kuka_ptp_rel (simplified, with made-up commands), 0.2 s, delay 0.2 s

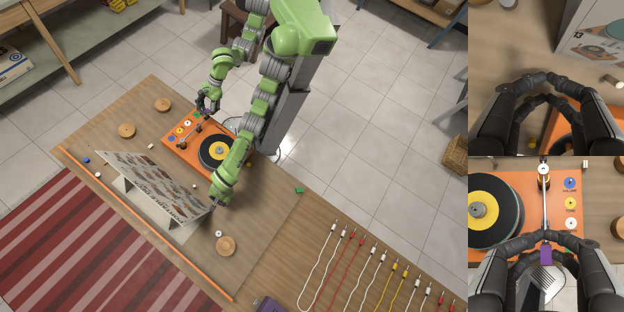R joints -61 3 84 41 126 130 -124, 373 265 176, 30 30 -91, 71 -71 0, 0, tips 18 -8 142, 18 3 140, -18 14 145, -18 -14 145. L joints 60 14 67 34 116 153 -158, 332 638 75, 0 0 -100, 83 -55 0, 0, tips 18 7 146, 18 -6 146, -18 -6 146, -18 7 146. Torso joints 661. Base. Camera 408 922 1114, -14 -41 -90, -99 12 10

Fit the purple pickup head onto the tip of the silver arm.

R: PTP_REL {A1 0.01, A2 -0.10, A3 0.00, A4 0.08, A5 0.04, A6 -0.05, A7 0.02}
R: GRIP(13.7)
R: SET_thumb({thumb_x 0.0, thumb_y -4.7, thumb_z 1.8})
R: SET_index({index_x 0.0, index_y 6.0, index_z 2.3})
R: SET_middle({middle_x 0.0, middle_y 6.0, middle_z 2.5})
R: SET_ring({ring_x 0.0, ring_y -6.0, ring_z 2.5})
L: GRIP(0.5)
